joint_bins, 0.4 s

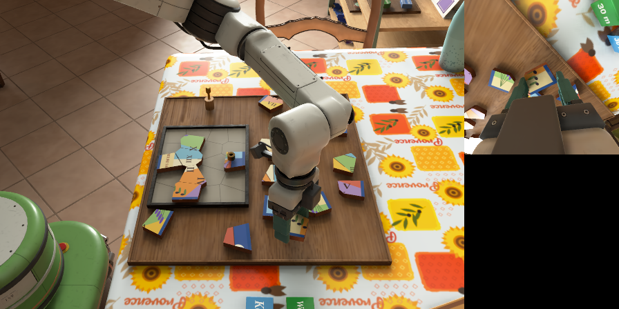R joints -20 61 91 74 -62 -81 -21, 797 -212 57, 0 -1 -100, -58 -82 0, 59. Torso joints 491. Base. Camera 730 -780 759, -5 74 -68, 100 3 -4

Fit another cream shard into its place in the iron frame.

87 124 154 201 140 114 77 134 127 128 128 128
